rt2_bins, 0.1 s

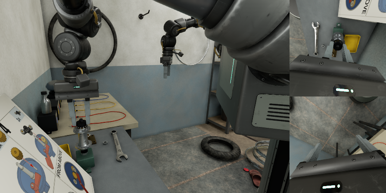R 396 -495 1008, 0 0 -100, 0 100 0, 110. L 541 176 951, 0 0 -100, 81 59 0, 27. Camera 231 547 1146, 28 -92 -26, -96 -29 1

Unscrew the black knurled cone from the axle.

0 128 128 128 128 128 128 0 128 128 128 128 128 173 199
